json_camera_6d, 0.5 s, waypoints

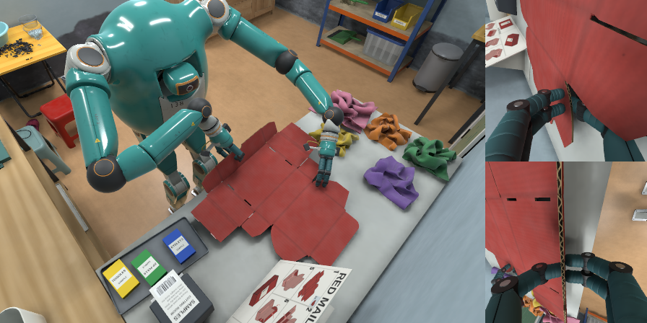R -23 -9 961, 44 60 67, -69 -27 68, 0, tips 0 -10 129, 12 5 131, -12 4 130. L 274 75 966, -18 98 1, 17 2 98, 1, tips 0 9 142, 12 -10 145, -12 -8 144. Base. Camera 1633, 2 -61 -79
{"right": {"position": [-0.023, -0.009, 0.961], "rotation": [-0.583, 0.758, -0.293, -0.686, -0.265, 0.678], "gripper": 0.000, "thumb": [0.000, -0.010, 0.129], "index": [0.012, 0.005, 0.131], "middle": [-0.012, 0.004, 0.130]}, "left": {"position": [0.274, 0.075, 0.966], "rotation": [-0.969, -0.176, 0.175, 0.174, 0.023, 0.984], "gripper": 0.001, "thumb": [0.000, 0.009, 0.142], "index": [0.012, -0.010, 0.145], "middle": [-0.012, -0.008, 0.144]}, "base": [0.000, 0.000, 0.000]}

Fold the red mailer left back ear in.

{"right": {"position": [-0.024, 0.022, 1.001], "rotation": [-0.579, 0.760, -0.297, -0.688, -0.259, 0.678], "gripper": 0.000, "thumb": [0.000, 0.000, 0.121], "index": [0.012, -0.005, 0.124], "middle": [-0.012, -0.005, 0.125]}, "left": {"position": [0.274, 0.083, 0.969], "rotation": [-0.969, -0.177, 0.175, 0.174, 0.022, 0.984], "gripper": 0.003, "thumb": [0.000, 0.010, 0.143], "index": [0.012, -0.010, 0.145], "middle": [-0.012, -0.010, 0.145]}, "base": [0.000, 0.000, 0.000]}
